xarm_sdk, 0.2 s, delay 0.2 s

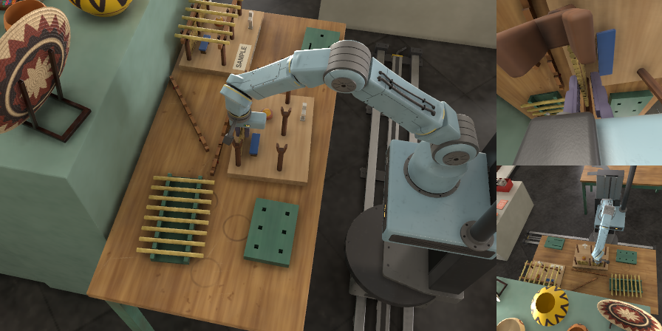R 650 -11 107, 0 0 -100, -100 -6 0, 16. Base. Camera 459 825 1294, 10 -52 -85, -98 -19 0
arm.set_servo_cartesian([650.2, -10.7, 106.8, 179.9, 0.0, -86.4])
arm.set_gripper_position(189)
base.move(0.0, 0.0, 0.0)

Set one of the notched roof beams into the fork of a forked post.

arm.set_servo_cartesian([652.9, -11.3, 119.0, 179.9, 0.1, -86.4])
base.move(0.0, 0.1, 0.0)
